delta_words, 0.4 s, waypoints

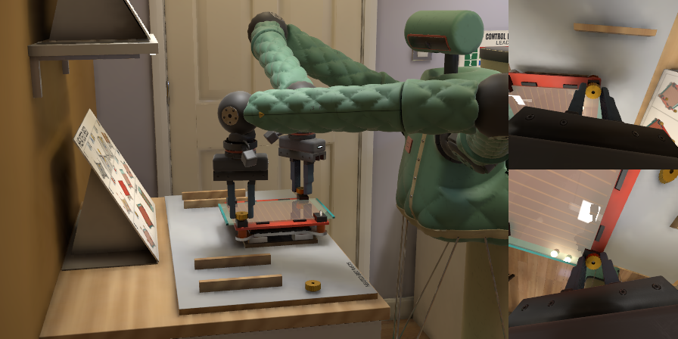R 108 411 1534, 1 100 -1, -68 1 74, 27. L -31 409 1339, 0 100 0, -100 0 0, 26. Base. Camera 501, 0 23 97, 100 1 0

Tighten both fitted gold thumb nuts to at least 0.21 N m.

R right 2 away 2 tipaway 1 cw 52 close 27 L left 1 down 1 cw 52 close 26 B500500500
